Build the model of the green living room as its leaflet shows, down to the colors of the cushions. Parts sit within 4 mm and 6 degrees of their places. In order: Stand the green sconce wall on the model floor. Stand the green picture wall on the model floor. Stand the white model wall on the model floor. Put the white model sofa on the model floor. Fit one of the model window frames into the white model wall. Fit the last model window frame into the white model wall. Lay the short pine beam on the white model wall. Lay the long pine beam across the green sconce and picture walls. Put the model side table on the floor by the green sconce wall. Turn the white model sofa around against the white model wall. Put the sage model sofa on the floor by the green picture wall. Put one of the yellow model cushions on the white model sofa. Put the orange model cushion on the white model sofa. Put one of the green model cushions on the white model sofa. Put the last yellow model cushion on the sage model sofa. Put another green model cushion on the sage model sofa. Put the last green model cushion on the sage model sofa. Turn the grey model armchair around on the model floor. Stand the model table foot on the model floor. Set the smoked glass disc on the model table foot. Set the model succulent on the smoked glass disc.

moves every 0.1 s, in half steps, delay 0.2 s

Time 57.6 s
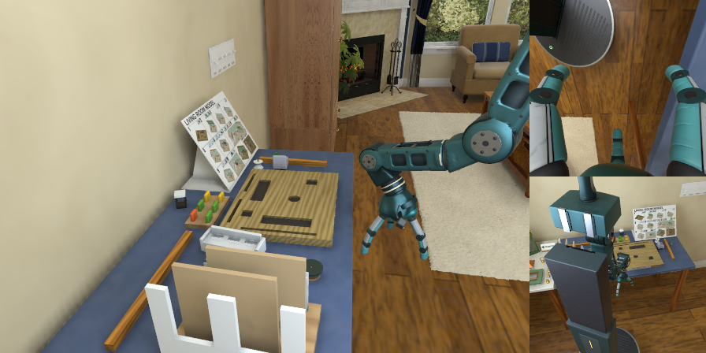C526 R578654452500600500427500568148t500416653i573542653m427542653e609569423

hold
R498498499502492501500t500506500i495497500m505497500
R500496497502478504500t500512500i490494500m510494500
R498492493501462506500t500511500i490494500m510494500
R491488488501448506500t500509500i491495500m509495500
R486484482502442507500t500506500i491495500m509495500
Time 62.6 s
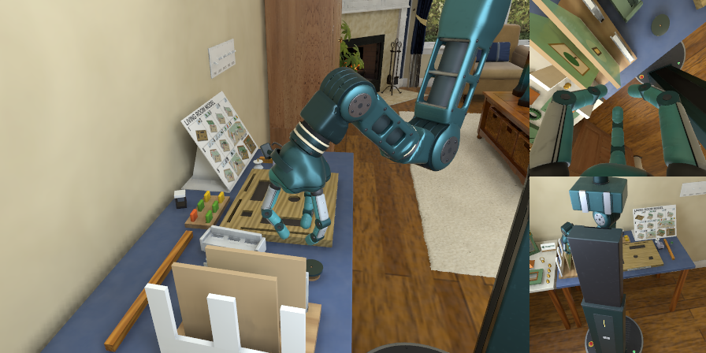C526 R505592383500600500599500512037t500473652i523513653m477513653e568569418

B551502536
B542501530
R505498497 B531501521
B520501514
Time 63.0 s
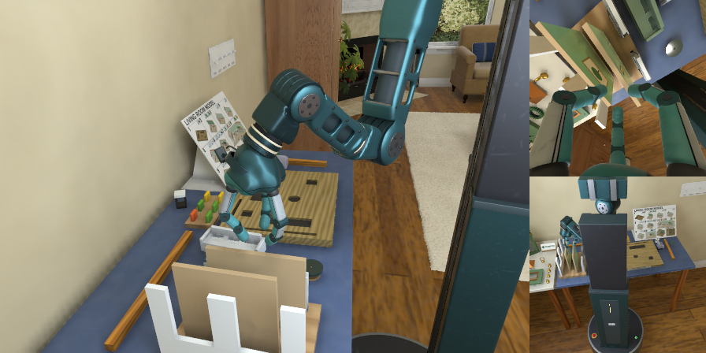C526 R490593384500600500598500522037t500473652i523513653m477513653e553569424

R506496499502500501500
hold
R506498499
hold
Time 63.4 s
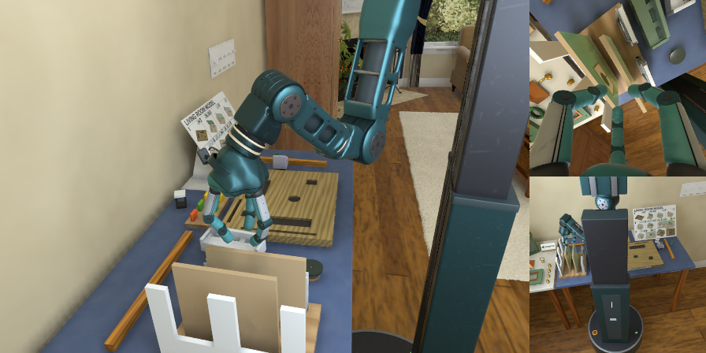C526 R485592384500600501597500525037t500473652i523513653m477513653e544568426

hold
hold
hold
hold
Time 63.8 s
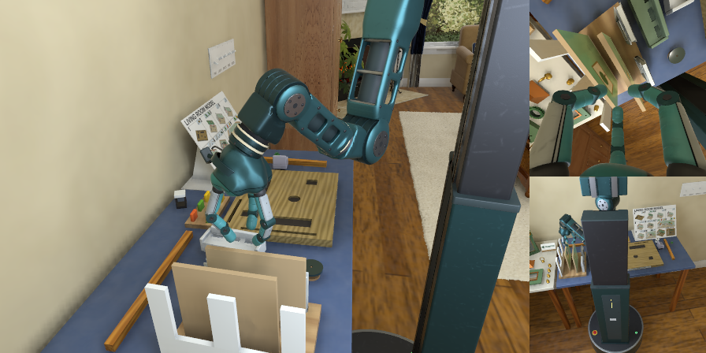C526 R485592383500600501597500525037t500473652i523513653m477513653e544568426

hold
hold
R505512507 B500500500
R509526515
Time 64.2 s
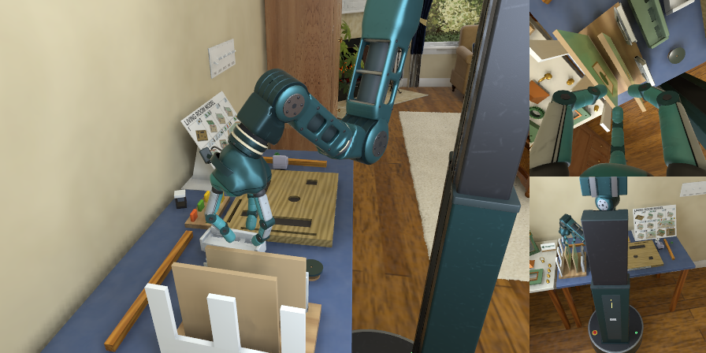C526 R486592383500600501597500525037t500473652i523513653m477513653e544568426

R510532516
R510528513500498500500
R508516509
R503504502
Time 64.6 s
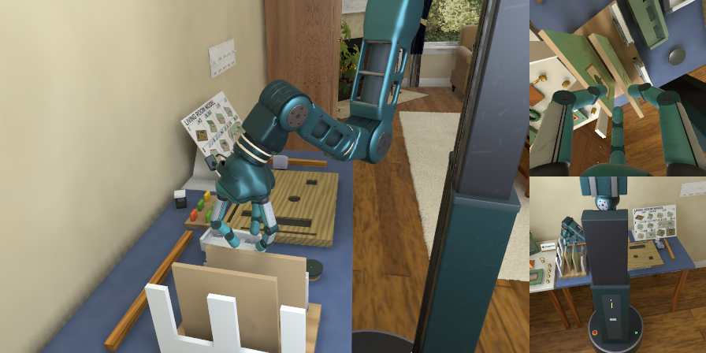C526 R487598386500600501597500526037t500473652i523513653m477513653e547570429

hold
hold
R498516499
R497530500
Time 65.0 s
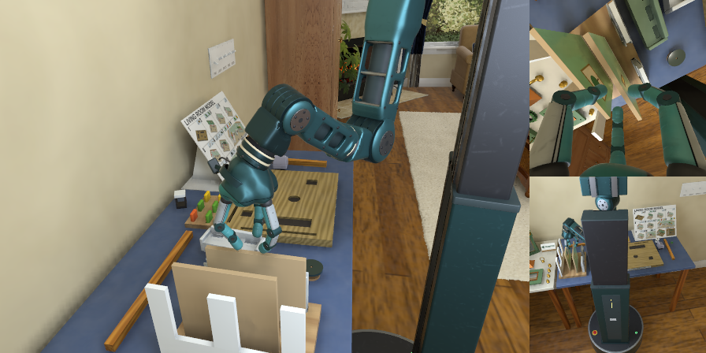C526 R488599386500600501596500526037t500473652i523513653m477513653e549570431

R499536502497500500500
R500538500
R500536500
R500530500
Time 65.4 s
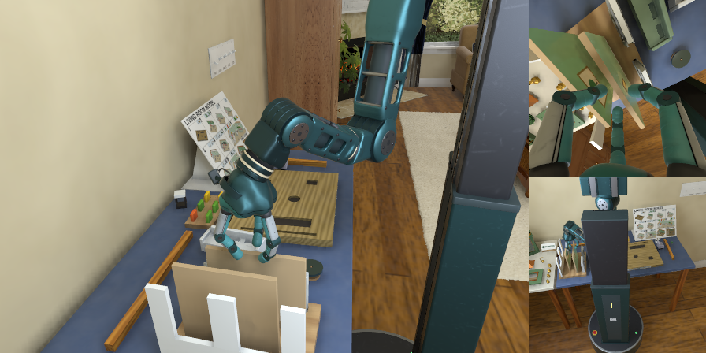C526 R488605386500600500597500526037t500473652i523513653m477513653e550570432

R500520500
R500510500
R500504500
hold
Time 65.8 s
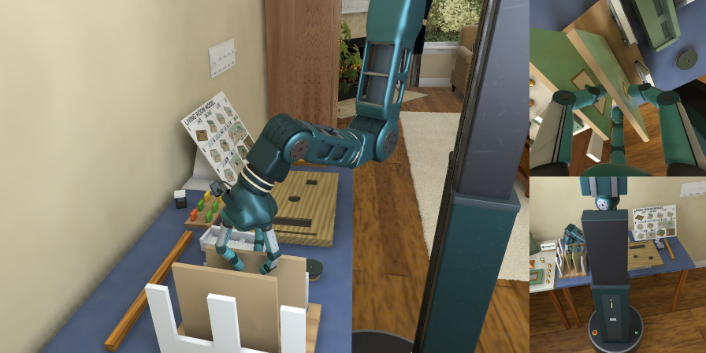C526 R488611386500600500597500526037t500473652i523513653m477513653e552571434

hold
R500500500t500503500i497498500m503498500
Rt500505500i495497500m505497500
Rt500505500
Rt500505500i495497500m505497500
Rt500505500i495497500m505497500
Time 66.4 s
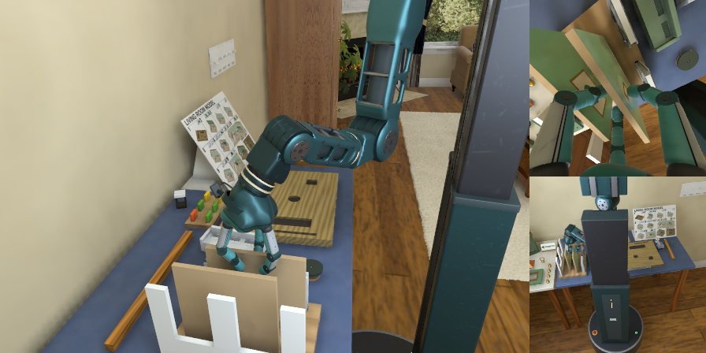C526 R488612386500600500597500526029t500476652i520511653m480511653e552571434

Rt500505500i495497500m505497500
Rt500505500i495497500m505497500
Rt500505500i495497500m505497500
Rt500505500i499500499m505497499
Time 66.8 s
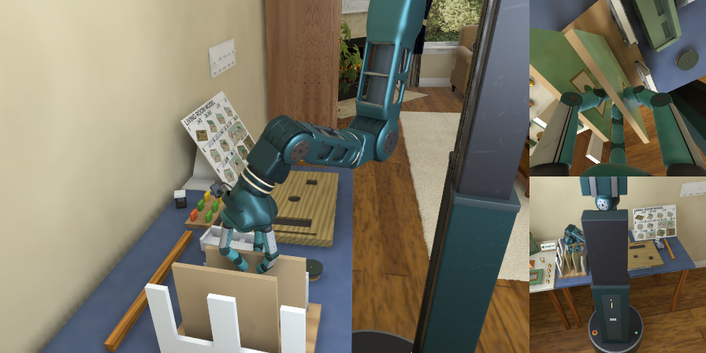C526 R488612386500600500597500526017t500483652i515509653m486508653e552571434

Rt500499500m506496499
Rt500499500m506496499
Rm506497499
Rt500501500
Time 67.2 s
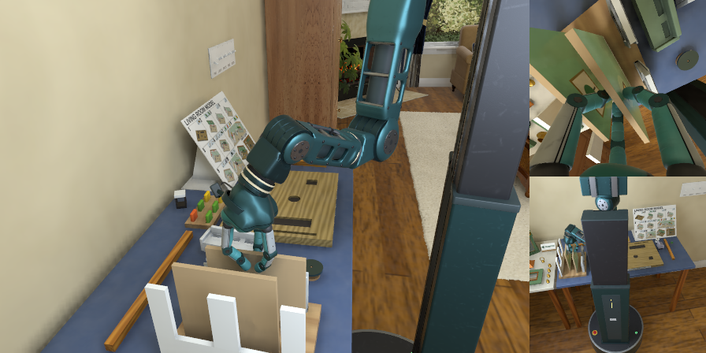C526 R488612386500600500597500526013t500486653i515509653m489506653e552571434

Rt500509496i487493494m511493493
Rt500517491i477487486m521488484
Rt500521487i470483479m527485477
R500498500t500516490m525486479
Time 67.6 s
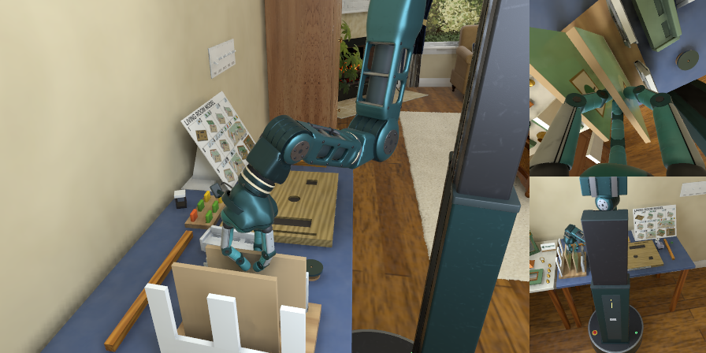C526 R488612386500600500597500526007t500490651i516509653m493504652e552571434

R500494500
R500488500
R500480500
R500476500
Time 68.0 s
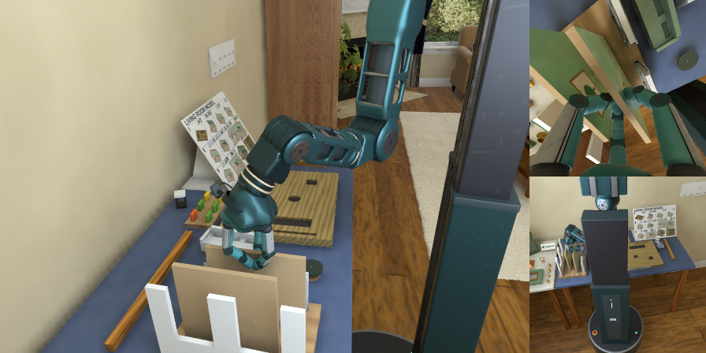C526 R488611386500600500597500526004t500493649i515509653m495503651e552571434

R500474500
R500476500
R500486500
hold
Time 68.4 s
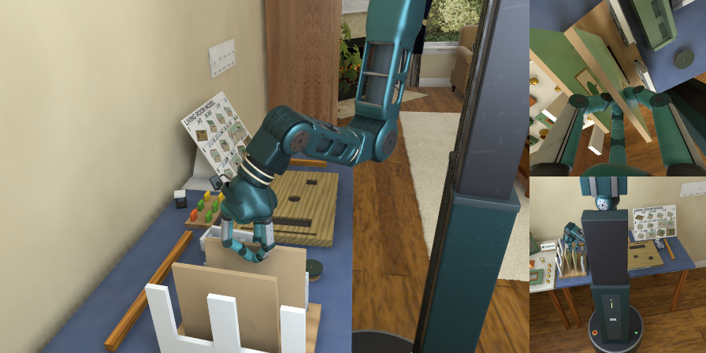C526 R488607386500600500597500526004t500493649i515509653m495503651e551571433

hold
R499476502499504502500
R498450506495510506500
R492426517493516509500
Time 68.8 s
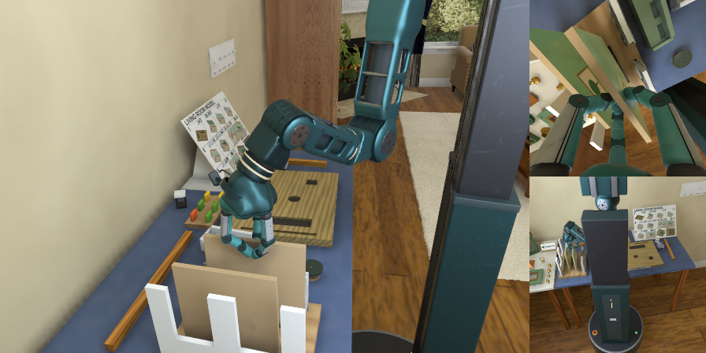C526 R488605386500600500597500526004t500493649i515509653m495503651e550570432

R485410529491520511500
R478408544493524512500
R476418560494528511500
R474438576497530508500
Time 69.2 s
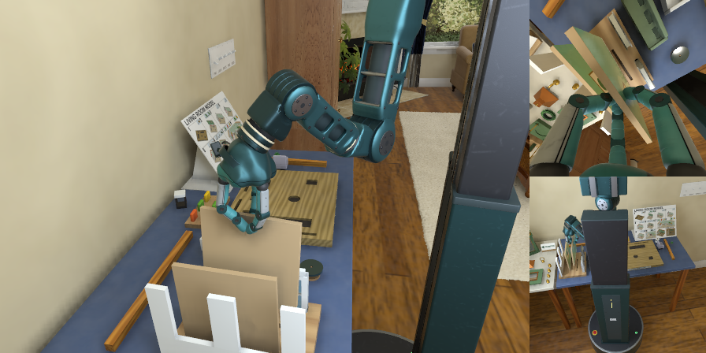C526 R485587391492599494599509513004t500493649i515509653m495503651e548570431

R474456589498534503500
R474476601501538498500
R475494613502540497500
R476510621504540495500
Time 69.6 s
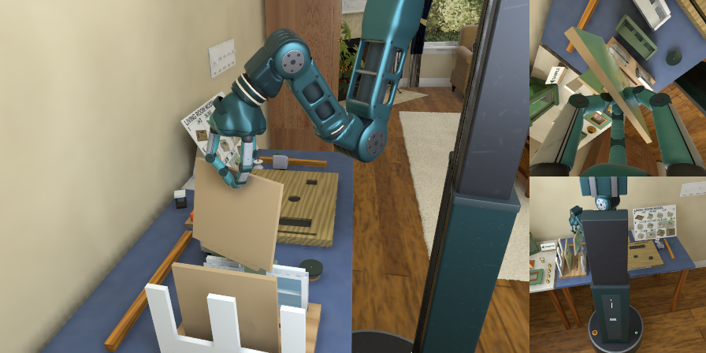C526 R479575408486599494598513488004t500493649i515509653m495503651e543569433

R480522626503542492500
R481530628503542492500
R481534628503542492500
R481534628503542492500
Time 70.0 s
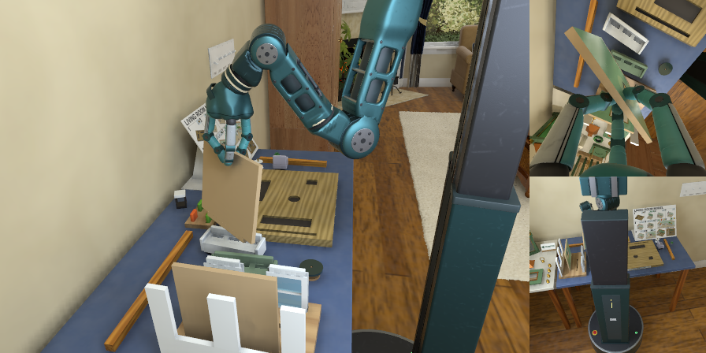C526 R474578435489599499590509458004t500493649i515509653m495503651e542569439

R481536628503542492500
R482538626504542495500
R484540624504542495500
R485542620501542496500
